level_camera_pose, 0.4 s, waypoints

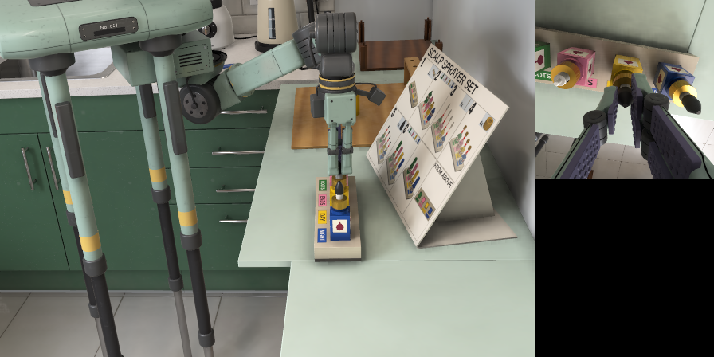R 96 538 1138, 0 100 0, 8 0 -100, 12. Base. Camera 1585, -3 44 90, 100 7 0
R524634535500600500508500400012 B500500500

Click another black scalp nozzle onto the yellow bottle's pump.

R524633534500600500508500400000
